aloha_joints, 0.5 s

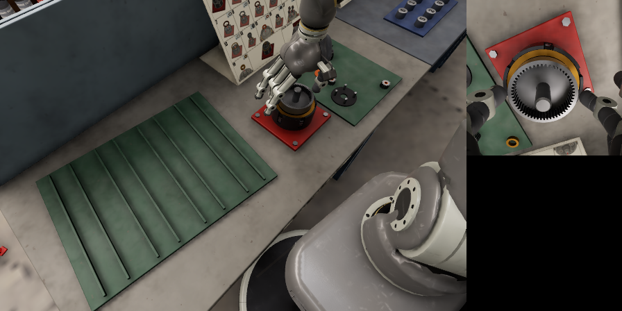R joints 57 25 38 124 -36 44 -86, 458 -169 113, 0 0 -100, 30 95 0, 95, tips 0 -61 176, 30 95 176, 0 57 179, -30 95 176. Torso joints 813. Base. Camera 137 269 670, 41 -29 -86, -60 -80 -2
[0.989, 0.438, 0.664, 2.169, -0.633, 0.773, -1.494, 0.62, 0.000, -0.061, 0.176, 0.030, 0.095, 0.176, 0.000, 0.057, 0.179, -0.030, 0.095, 0.176, 0.813, 0.000, 0.000, 0.000]

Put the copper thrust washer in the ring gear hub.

[1.046, 0.437, 0.663, 2.046, -0.621, 0.909, -1.521, 0.59, 0.000, -0.064, 0.175, 0.030, 0.125, 0.157, 0.000, 0.048, 0.177, -0.030, 0.124, 0.157, 0.813, 0.000, 0.000, 0.000]
